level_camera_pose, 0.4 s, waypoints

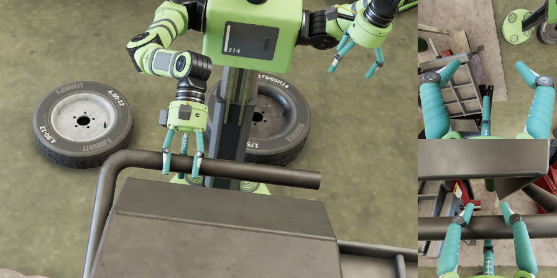R 24 1058 730, -8 49 -87, -88 -44 -16, 56. L 409 1018 1032, -24 97 -8, -15 4 99, 102. Camera 2590, 6 79 61, 100 -8 0
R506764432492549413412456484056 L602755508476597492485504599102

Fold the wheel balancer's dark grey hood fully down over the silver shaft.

R507792441492550414411457483047 L602755508477597492485505599102
